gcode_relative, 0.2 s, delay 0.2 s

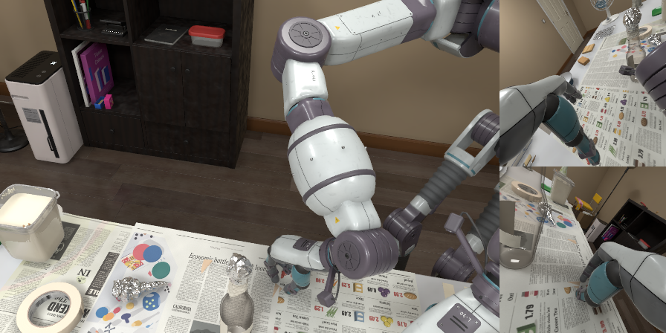R 747 -39 23, 3 -8 -100, 19 -98 8, 5, tips 21 40 153, 24 76 154, 9 54 88. L 764 247 175, 0 0 -100, -100 0 0, 119, tips 21 13 152, 30 -130 154, 6 -130 154. Camera 1120 289 766, -47 -60 -65, -81 58 5

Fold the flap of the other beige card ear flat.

T1 G91 G1 X-0.5 Y-0.1 Z0.9 A-1.8 B-0.5 C0.0 S4.0
T2 G91 G1 X0.1 Y-0.4 Z0.0
